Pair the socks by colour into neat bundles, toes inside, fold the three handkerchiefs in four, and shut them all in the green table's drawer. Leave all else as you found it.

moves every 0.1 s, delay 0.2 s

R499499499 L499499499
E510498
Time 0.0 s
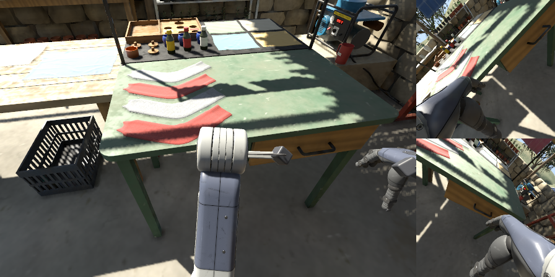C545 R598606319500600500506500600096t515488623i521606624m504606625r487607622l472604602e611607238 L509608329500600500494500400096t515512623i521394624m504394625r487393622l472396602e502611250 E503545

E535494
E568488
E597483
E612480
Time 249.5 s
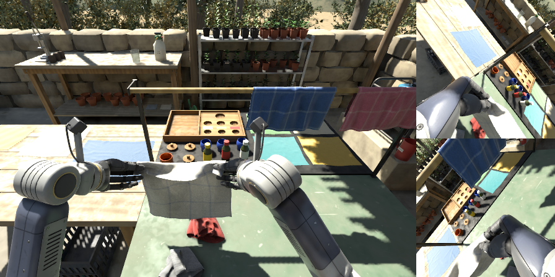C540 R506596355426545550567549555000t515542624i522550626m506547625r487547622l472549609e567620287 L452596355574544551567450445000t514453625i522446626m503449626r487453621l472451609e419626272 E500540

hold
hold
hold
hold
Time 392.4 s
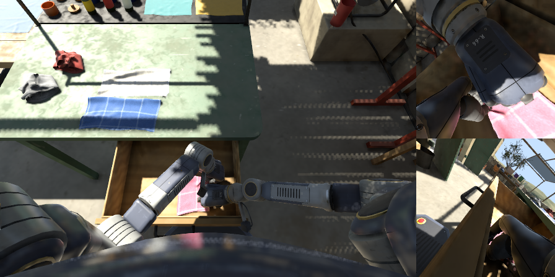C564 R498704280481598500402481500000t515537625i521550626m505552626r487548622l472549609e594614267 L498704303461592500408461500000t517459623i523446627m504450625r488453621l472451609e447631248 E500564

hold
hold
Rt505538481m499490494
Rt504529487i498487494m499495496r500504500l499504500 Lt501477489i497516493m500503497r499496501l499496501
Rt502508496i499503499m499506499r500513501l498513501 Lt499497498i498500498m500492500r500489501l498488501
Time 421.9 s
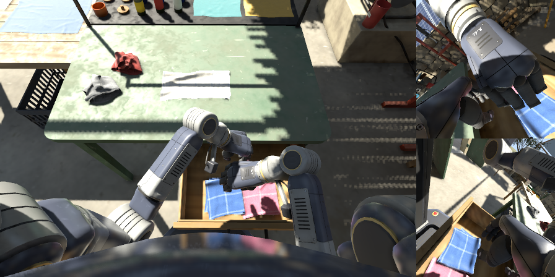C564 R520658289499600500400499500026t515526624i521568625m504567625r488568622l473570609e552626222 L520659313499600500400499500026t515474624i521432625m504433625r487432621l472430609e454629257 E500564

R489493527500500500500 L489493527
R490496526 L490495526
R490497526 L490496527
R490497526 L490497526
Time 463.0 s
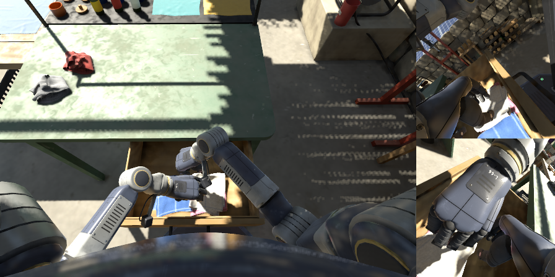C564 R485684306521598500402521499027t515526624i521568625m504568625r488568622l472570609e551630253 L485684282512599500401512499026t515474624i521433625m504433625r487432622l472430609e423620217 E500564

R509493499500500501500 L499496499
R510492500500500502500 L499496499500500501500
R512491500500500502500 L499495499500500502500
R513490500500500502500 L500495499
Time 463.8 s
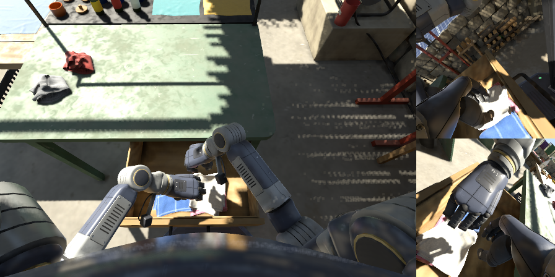C564 R494677307516599501401516499027t515526624i521568625m504568625r488568622l472570609e553631248 L484680282509600500400509499026t515474624i521433625m504433625r487432622l472430609e423620217 E500564

R522485502500500503500 L500496499500500503500
R524484503499500503500 L501497499500500503500
R528482505499500503500 L501497500500500504500
R531479508500500504500 L501497499500500505500
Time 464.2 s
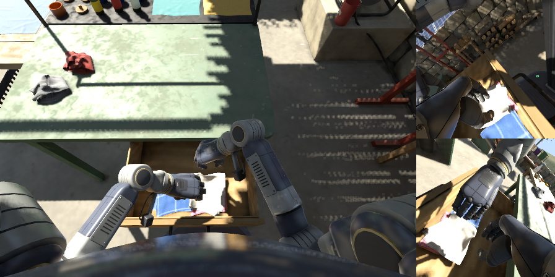C564 R503670308510599501401510499027t515526624i521568625m504568625r488568622l472570609e553630243 L484679282504600500400504498026t515474624i521433625m504433625r487432622l472430609e423620217 E500564

R534478511500500505500 L502497499500500505500
R535478513500499504500 L503498498500501505500
R532480513500500503500 L503499498500501506500
R526482513499500503500 L502499499500500506500
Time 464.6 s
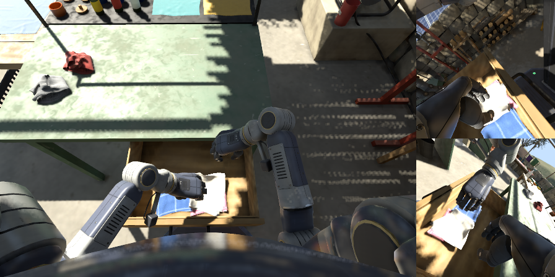C564 R517661312503600500400503499027t515526624i521568625m504568625r488568622l472570609e552630244 L484678282497600500400497499026t515474624i521433625m504433625r487432622l472430609e423621219 E500564

R518485512 L503499498500500506500
R512487511 L503500498500500506500
R510489511 L504502498499500506500
R508489510 L504503497498500506500
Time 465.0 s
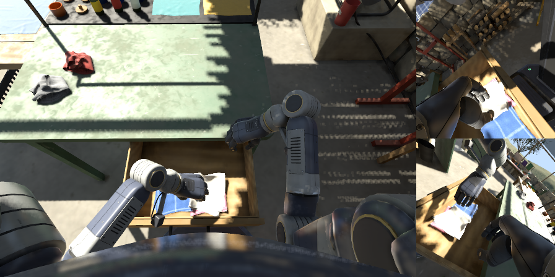C564 R527653319500600500400500498027t515526624i521568625m504568625r488568622l472570609e552630253 L485678282487599499401487499026t515474624i521433625m504433625r487432622l472430609e424622221 E500564

R507490510 L505504498497500506500
R506491510 L506505497497501506500
R505492509 L506505497497501506500
R505492508 L506505497496500506500
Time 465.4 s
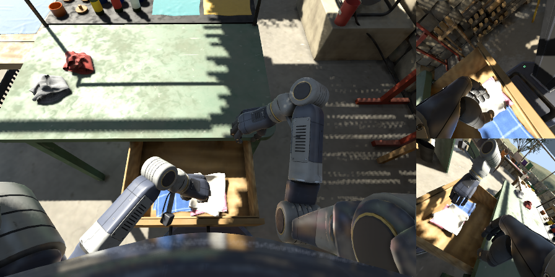C564 R530649324500600500400500499027t515526624i521568625m504568625r488568622l472570609e552629260 L487679281477597496403477500026t515474624i521433625m504433625r487432622l472430609e426625226 E500564

R504493508 L506506497496500506500
R503494508 L506507497496501506500
R503496507 L506507497496501506500
R502496507 L506507497496500505500
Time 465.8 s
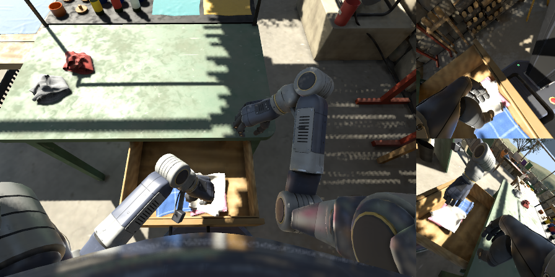C564 R532646327500600500400500499027t515526624i521568625m504568625r488568622l472570609e552629264 L489682280469595491405469502026t515474624i521433625m504433625r487432622l472430609e429627230 E500564

R501497506 L506507498496500504500
R501498505 L505506498497501504500
R500499504 L504505497497501504500
R500499504 L504504497497500503500
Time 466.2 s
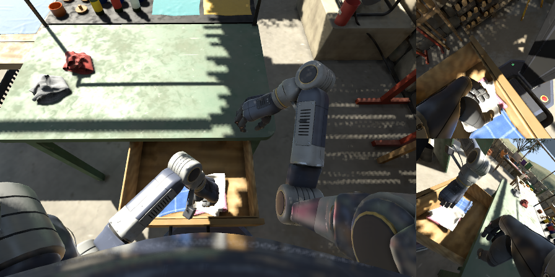C564 R533645330500600500400500499027t515526624i521568625m504568625r488568622l472570609e553628268 L491685278462591485408462505026t515474624i521433625m504433625r487432622l472430609e434628235 E500564

L503503499499500502500
L500501499
L500499499500500500500
L500499499
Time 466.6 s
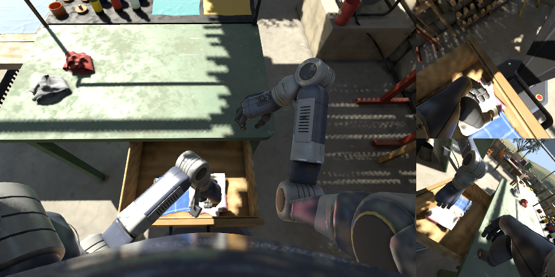C564 R533645332500600500400500499027t515526624i521568625m504568625r488568622l472570609e553627269 L493687278458589482409458507026t515474624i521433625m504433625r487432622l472430609e437629238 E500564

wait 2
Lt504498501i500495501m500499500
Lt528485497i501477501m500487504r500495501l500499500
Lt547466485i504448491m499465504r499473502l497491500
Lt546449468i505441480m500435491r497445493l493474495
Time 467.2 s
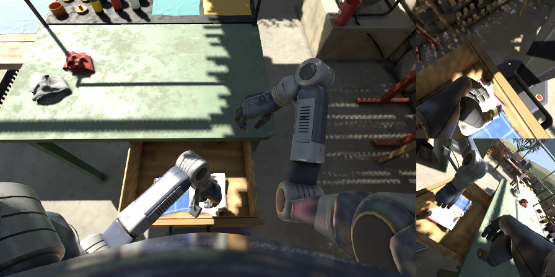C564 R533645332500600500400500499027t515526624i521568625m504568625r488568622l472570609e553627269 L493686278458589482409458507027t518473625i521430626m504432625r487432622l472430609e437629238 E500564

Lt521441457i504449472m500434478r496435478l490458485
Lt498450460r497455478l491461481
Lm501482488l496476484
Lt491492495i501498498m501497498r500495495l499491492
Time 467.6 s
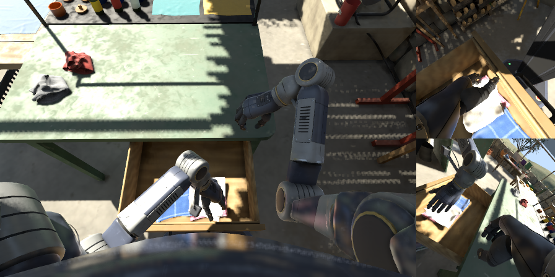C564 R533645332500600500400500499027t515526624i521568625m504568625r488568622l472570609e553627269 L493686278458589482409459507034t568407582i526361601m504357612r483364607l462390597e437629238 E500564

Lt497503506i501507507m500520512r500508507l500499499
Lt494512513i502517515m500576513r503549519l502523513
Lt486517516i502522517m501602475r506593497l511566508
Lt478519514i502523515m501580442r507590451l516579476
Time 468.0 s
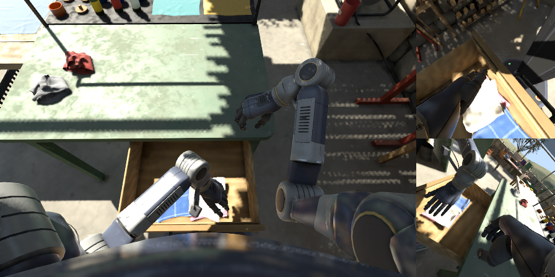C564 R533645332500600500400500499027t515526624i521568625m504568625r488568622l472570609e553627269 L493686278458589482409458507014t556402582i527365606m504380623r484374613l461386594e437629238 E500564

Lt481513507r504553442l512554454
Lt489506502i500509504l507519458
Lt496503499i500504502m500499493l503500481
Lt500502500r500499494l501499493
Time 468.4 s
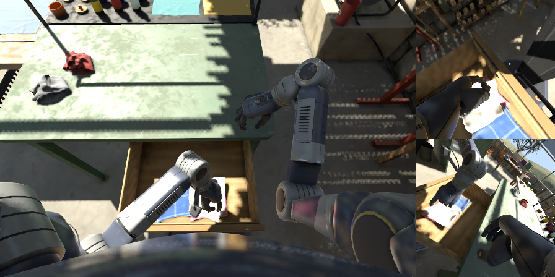C564 R533645332500600500400500499027t515526624i521568625m504568625r488568622l472570609e553627269 L493686278458589482409458507000t533420595i529388620m505460566r490464565l477463561e437629238 E500564

L499501498t500502501
L499504495t500502501
L499506492
L499507490
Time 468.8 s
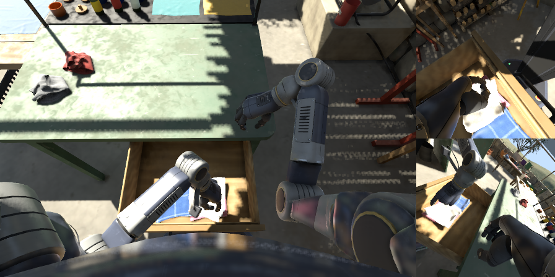C564 R533645332500600500400500499027t515526624i521568625m504568625r488568622l472570609e553627269 L492687277458589482409458507000t533421595i529390622m505459564r490463559l478462554e436629237 E500564

L499509490
L500510490
L499511491
L499512493
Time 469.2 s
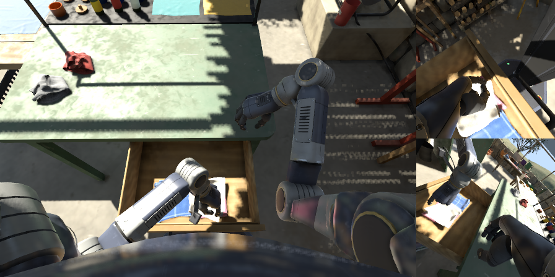C564 R533645332500600500400500499027t515526624i521568625m504568625r488568622l472570609e553627270 L492691274458589482409458507000t533422595i529390622m505459564r490463559l478462554e434629236 E500564

L500513495
L500513496
L500512498
L500512498
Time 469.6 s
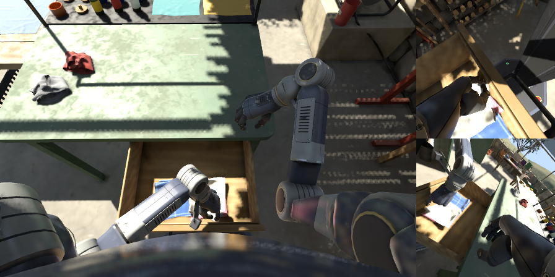C564 R533645332500600500400500499027t515526624i521568625m504568625r488568622l472570609e553627269 L492697271458589482409458507000t533422595i529390622m505459564r490463559l478462554e433628235 E500564

L500511499
L500509499
L500506500
hold
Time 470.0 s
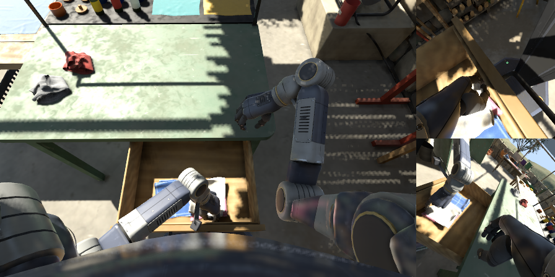C564 R533645332500600500400500499027t515526624i521568625m504568625r488568622l472570609e553627270 L492701270458589482409458507000t533422595i529390622m505459564r490463559l478462554e433629236 E500564

hold
L499500499i499499499
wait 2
L500501499i499500500
L500502499
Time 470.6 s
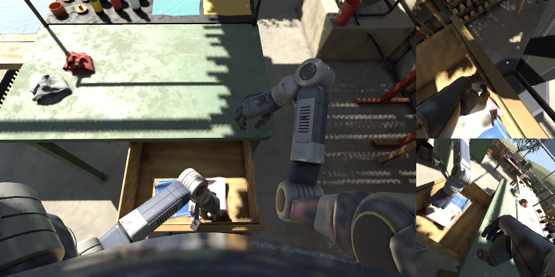C564 R533645332500600500400500499027t515526624i521568625m504568625r488568622l472570609e553627270 L492702271458589482409459507000t533422595i529390621m505459564r490463559l478462554e434629236 E500564

Li499500500
hold
L500502500
L502502500
L504502501
L505502501i498498500
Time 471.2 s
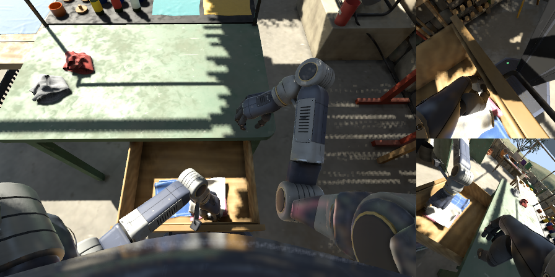C564 R533645332500600500400500499027t515526624i521568625m504568625r488568622l472570609e553627270 L493703271459589482409459507000t533422595i529392621m505459564r490463559l478462554e434629236 E500564

L506501501i498495499
L506501502
L506502502i498494498
L505502501i498494498
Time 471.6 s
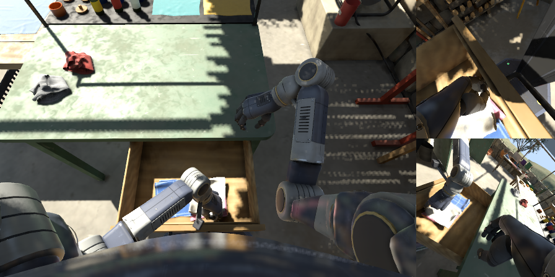C564 R533645332500600500400500499027t515526624i521568625m504568625r488568622l472570609e553627270 L495703271459589482409459507000t533422595i529394623m505459564r490463559l478462554e436629238 E500564

L504502500
L504502500
Li498493497
L501502500
